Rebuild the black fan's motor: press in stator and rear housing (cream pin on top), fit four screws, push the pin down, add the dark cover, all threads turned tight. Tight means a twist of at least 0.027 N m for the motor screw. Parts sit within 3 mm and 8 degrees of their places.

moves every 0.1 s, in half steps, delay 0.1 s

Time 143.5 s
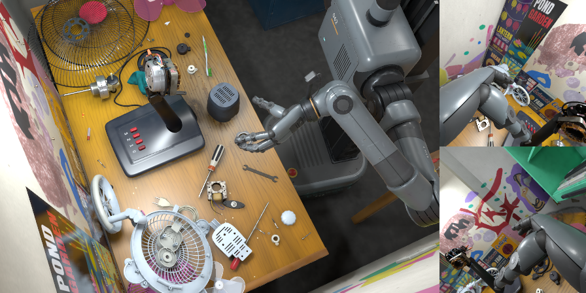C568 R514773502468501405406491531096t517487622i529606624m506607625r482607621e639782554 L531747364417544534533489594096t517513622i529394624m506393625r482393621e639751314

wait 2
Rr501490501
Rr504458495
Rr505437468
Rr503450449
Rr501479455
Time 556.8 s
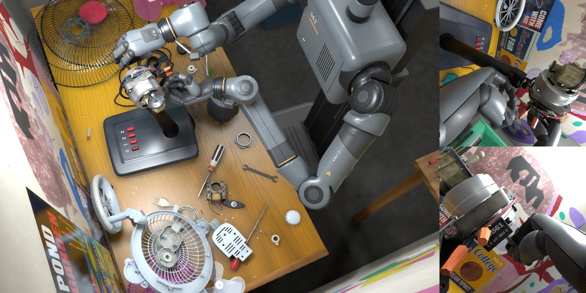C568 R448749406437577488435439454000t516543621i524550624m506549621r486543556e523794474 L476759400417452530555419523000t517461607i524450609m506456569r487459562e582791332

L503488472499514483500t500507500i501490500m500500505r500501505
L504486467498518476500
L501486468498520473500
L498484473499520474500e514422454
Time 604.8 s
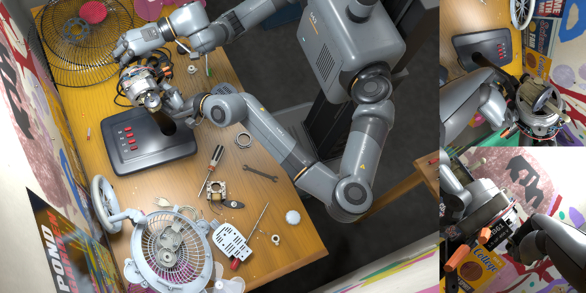C568 R448749406437577488435440455000t515544621i524549624m506549621r486543556e523794473 L470754389423485562527404511000t516463607i524447609m506456570r487460562e587745313

L498502499479502539500t504484491m500500497r500500497
L498502499479502539500
L498500499478502536500m500500497r500499498
L497500498480500532500
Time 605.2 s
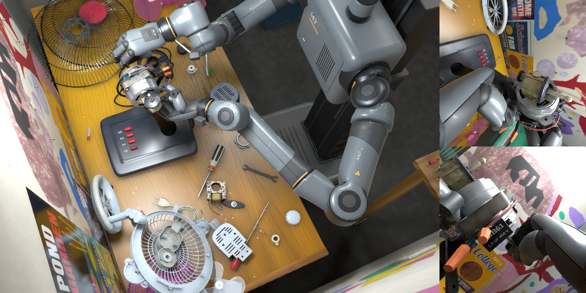C568 R448749406437577488435440454000t515544621i524549624m506549621r486543556e523794473 L470754389430474566552418524000t517464608i524447609m506456567r487460559e589758314

L498498499489500522500
Lm500499498r500499499
L500496500499500502500
hold
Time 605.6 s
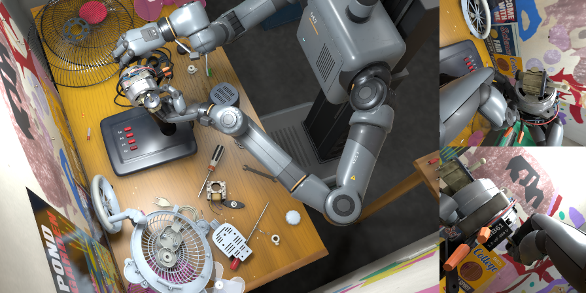C568 R448749406437577488435440455000t515544621i524549624m506549621r486543556e523794473 L470755389433470568562427529000t518464608i524447609m506455564r487458557e589763315

Lt501488493i499511493
L500496500499500502500t501496498i500503498
Lt500501500i500499500m500500501
Lt500502500i500498500
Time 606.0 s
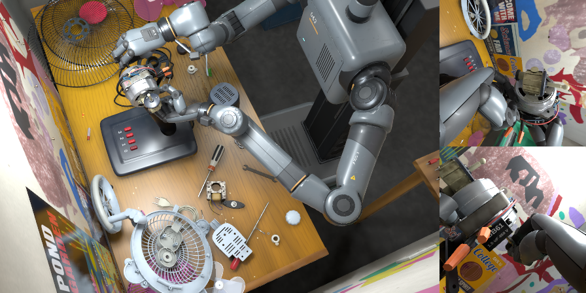C568 R448749406437577488435440455000t515544621i524549624m506549621r486543556e523794473 L470755389433470568562427529000t518464608i524447609m506455563r487458557e589763315

L501496498504500498500t500503500i500498500
L503496499522494479500t500503500i500497500
L506496501541488459500t500505500i501492501m500501502r500501502
L507496504545486453500t500503500i501491501m500501505r500501505
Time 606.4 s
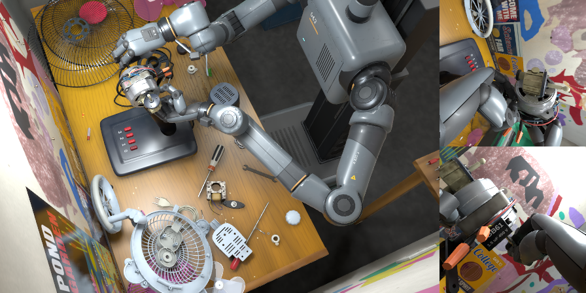C568 R448748406437577488435440454000t515544621i524549624m506549621r486543556e523794473 L470754389428470563553418522001t518467608i525445608m506455564r487458557e588759314

L507496504541486455500t499501500i500495500m500501507r500502506
L506496501524492472500t499499500i500499500m500500506r500501506
L504498500508498491500i500501500m500500505r500500504
Lr500500503
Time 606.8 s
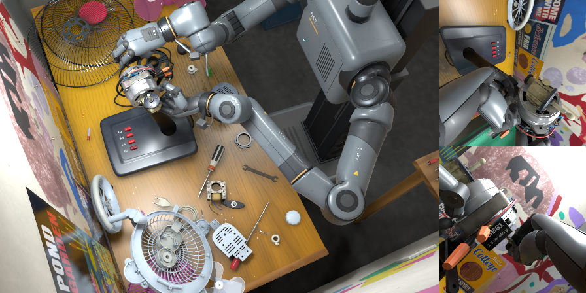C568 R448749406437577488435440455000t515544621i524549624m506549621r486543556e523794473 L471754389417477550529404505005t517469608i525438609m506456572r487460564e587753314

Lm500500502
hold
hold
L500498500502506489500t500496500i499505500
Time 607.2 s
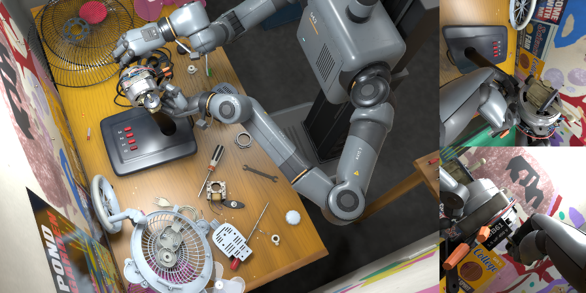C568 R448749406437577488435440455000t515544621i524549624m506549621r486543556e523794473 L471754389417477550529404505004t517468608i525439609m506456574r487460566e587753314

L500496500502514473500
L501494498500516472500t500496500i499505500
L500496500497514482500t500497500i499505500
L502498501497510493500t500497500i499505500
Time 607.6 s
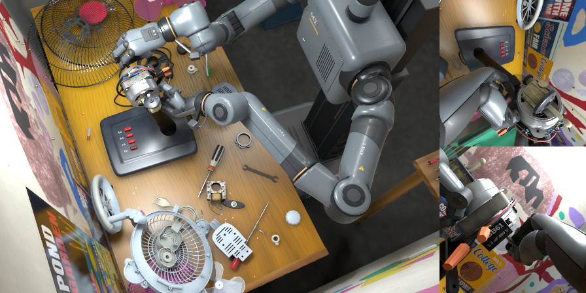C568 R448749406437577488435440455000t515544621i524549624m506549621r486543556e523794473 L470754389419489558515401502000t517464608i525444609m506456575r487460566e586741314

Lt500501500i500501500
Lt501496497i500504496m500500499r500500499
Lt502490494i499509492m500500497r500500497
L500500500493500508500t503485492i499514490
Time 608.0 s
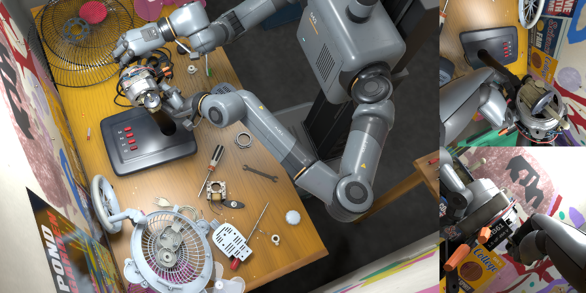C568 R448749406437577488435440454000t515544621i524549624m506549621r486543556e523794473 L470754389421491560513401503000t517464607i525447609m506456574r487460566e586740314

L500502500485500524500m500500497r500500497
L499502497480502532500t503484492i499515490m500500497r500500497
L501502498480502537500m500500497r500500497
L498502499480502537500m500500497r500500497
